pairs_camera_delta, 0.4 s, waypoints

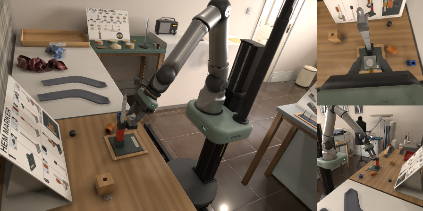R -109 53 907, -61 77 19, -43 -53 73, 51. Camera 1471, 16 -84 -51

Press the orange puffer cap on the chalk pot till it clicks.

position x=+27 y=-37 z=-3 rotation rx=+0.1 ry=-1.4 rz=-0.7 grip=+12
